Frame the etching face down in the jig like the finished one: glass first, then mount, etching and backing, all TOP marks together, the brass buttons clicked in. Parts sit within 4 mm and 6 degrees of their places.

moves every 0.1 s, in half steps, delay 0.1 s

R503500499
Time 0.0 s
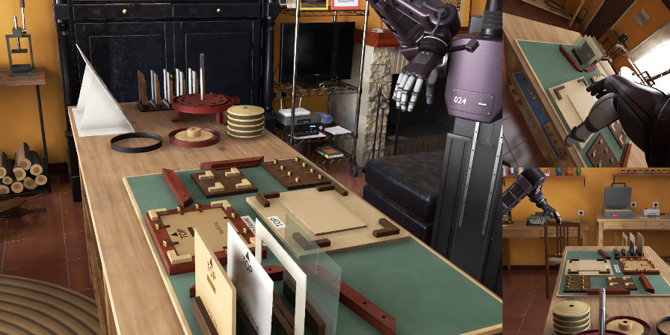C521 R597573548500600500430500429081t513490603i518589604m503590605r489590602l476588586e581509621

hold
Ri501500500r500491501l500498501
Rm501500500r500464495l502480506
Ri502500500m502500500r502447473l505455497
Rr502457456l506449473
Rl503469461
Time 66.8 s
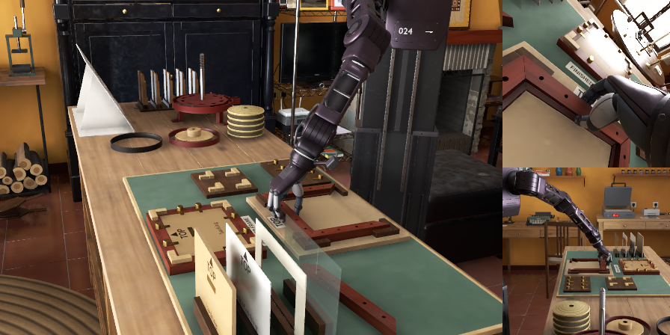C521 R523633525514599505406515469022t512521604i520555606m505555606r492536547l482535543e569540570

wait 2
Rt502512497i499495498m500494498
Rt500502500i500499500m500499500
Rt500498500i500502500m500502500
Rt500496500i500504500m500504500
Rt501493499i500509499m500509499r500499501l500500501
Rt501493499r500500503l500499503
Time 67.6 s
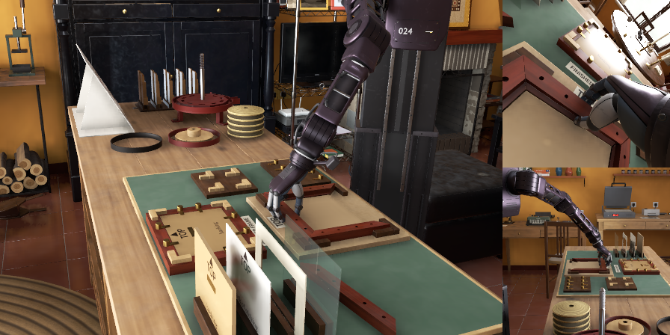C521 R523633525514599505406515469028t511518605i520558606m505558606r492536547l482535543e569540570

Rt501494500i500505500r500499504
Rt501500500l501499504
R501496503t500502500r500497504l500500503
R501490503r500498503
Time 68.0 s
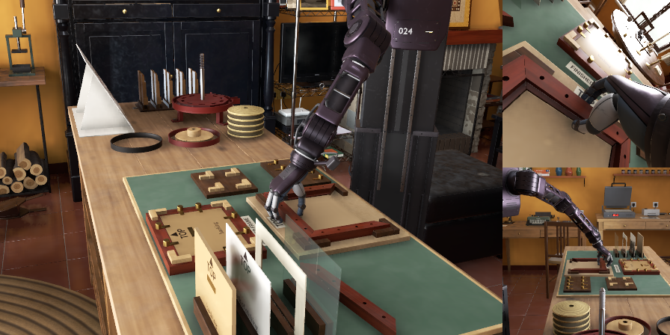C521 R524633525514599505406515469039t513512604i520563605m505565605r492535551l482534547e569540570

R501482503m500499500r500499503l500500501
R504470501l501499502
R498460499
R484450498
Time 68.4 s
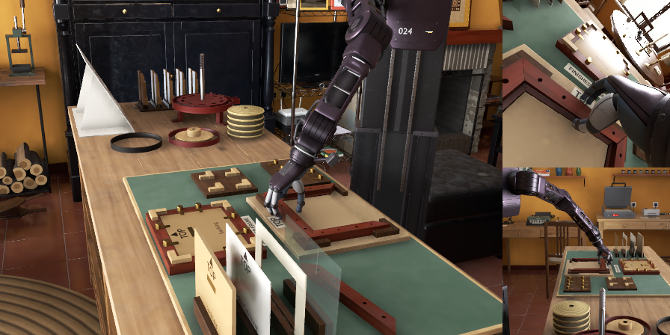C521 R524629525514599505406515469038t512514604i520564605m505564605r492533555l482533549e570534568

R465448496
R450456493
R446468491
R453478494
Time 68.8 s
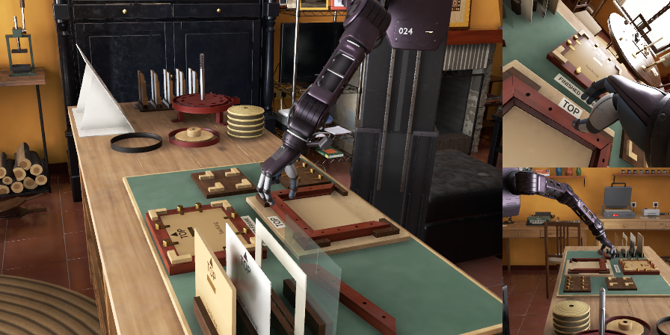C521 R516621524514599505406515469038t512514604i520564605m505564605r492533555l482533550e564529568

R470486496
R487494500
hold
R499498502
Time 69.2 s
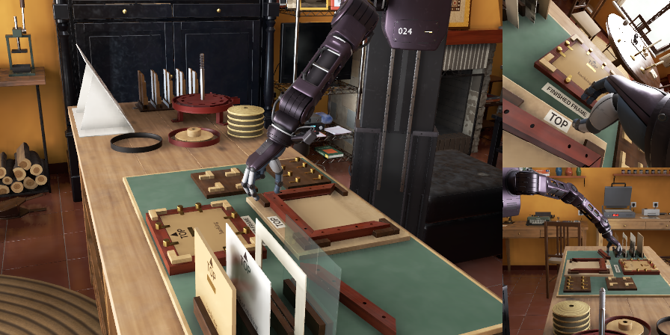C521 R510618523514599505406515469038t512514604i520564605m505564605r492533555l482533550e561529568

hold
hold
hold
hold
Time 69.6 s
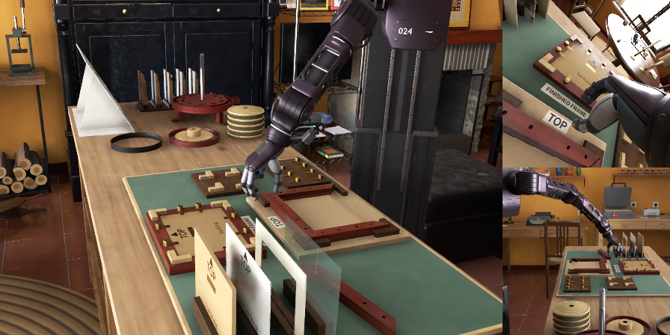C521 R510619523514599505406515469038t512514604i520564605m505564605r492533555l482533550e560529569

Re513512500
Re522520499
Re525526501
Re523526502
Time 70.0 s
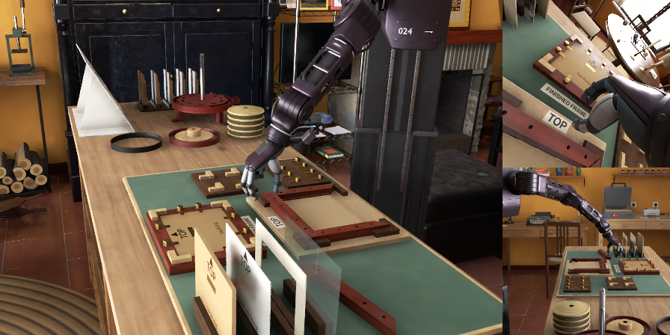C521 R510618523514599505406515469038t512514604i520564605m505564605r492533555l482533550e564532568

Re522530504
Re521532506
Re519536507
Re517540511
